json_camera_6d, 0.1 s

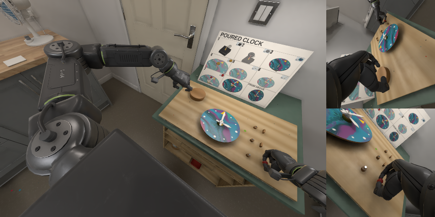R 400 215 432, 0 59 81, 44 -72 53, 3, tips 15 26 90, 16 47 92, 5 37 55, -8 34 50, -18 34 45. L 96 -95 546, 19 35 92, -89 -32 31, 18, tips 14 -18 90, 14 -61 91, 5 -37 62, -8 -34 55, -18 -33 50. Base. Camera 503, 0 -60 -80
{"right": {"position": [0.400, 0.215, 0.432], "rotation": [-0.898, -0.353, 0.262, 0.440, -0.724, 0.530], "gripper": 0.003, "thumb": [0.015, 0.026, 0.090], "index": [0.016, 0.047, 0.092], "middle": [0.005, 0.037, 0.055], "ring": [-0.008, 0.034, 0.050], "little": [-0.018, 0.034, 0.045]}, "left": {"position": [0.096, -0.095, 0.546], "rotation": [-0.408, 0.878, -0.251, -0.892, -0.325, 0.313], "gripper": 0.018, "thumb": [0.014, -0.018, 0.090], "index": [0.014, -0.061, 0.091], "middle": [0.005, -0.037, 0.062], "ring": [-0.008, -0.034, 0.055], "little": [-0.018, -0.033, 0.050]}, "base": [0.000, 0.000, 0.000]}

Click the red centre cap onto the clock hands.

{"right": {"position": [0.400, 0.212, 0.428], "rotation": [-0.898, -0.353, 0.262, 0.440, -0.724, 0.531], "gripper": 0.000, "thumb": [0.016, 0.030, 0.089], "index": [0.016, 0.043, 0.090], "middle": [0.005, 0.037, 0.056], "ring": [-0.008, 0.034, 0.050], "little": [-0.018, 0.034, 0.044]}, "left": {"position": [0.096, -0.095, 0.546], "rotation": [-0.408, 0.878, -0.251, -0.892, -0.325, 0.314], "gripper": 0.018, "thumb": [0.014, -0.018, 0.090], "index": [0.014, -0.061, 0.091], "middle": [0.006, -0.037, 0.062], "ring": [-0.008, -0.033, 0.055], "little": [-0.017, -0.033, 0.050]}, "base": [0.000, 0.000, 0.000]}
